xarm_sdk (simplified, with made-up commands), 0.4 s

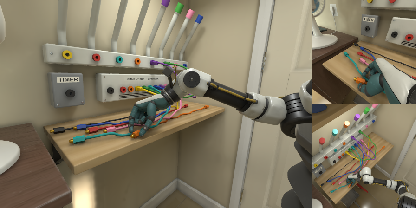R 491 -272 800, 10 52 -85, 99 -12 4, 13, tips 15 27 124, 15 67 126, 6 44 74, -9 40 66, -22 39 60. Base. Camera 258 113 979, 40 -90 -20, -91 -41 3
arm.set_servo_cartesian([491.0, -271.9, 799.6, 177.3, -32.2, 84.5])
arm.set_gripper_position(116)
arm.move_thumb(14.6, 27.0, 124.4)
arm.move_index(14.8, 66.5, 125.5)
arm.move_middle(6.5, 43.7, 73.9)
arm.move_ring(-9.5, 39.8, 65.9)
arm.move_little(-21.6, 38.8, 60.2)
base.move(0.0, 0.0, 0.0)

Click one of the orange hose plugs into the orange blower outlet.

arm.set_servo_cartesian([493.8, -274.7, 797.0, 178.2, -32.0, 84.0])
arm.set_gripper_position(307)
arm.move_thumb(14.6, 14.3, 124.4)
arm.move_index(14.9, 84.9, 124.4)
arm.move_middle(6.4, 43.7, 73.9)
arm.move_little(-21.4, 38.8, 60.1)
base.move(-0.1, 0.0, 0.0)
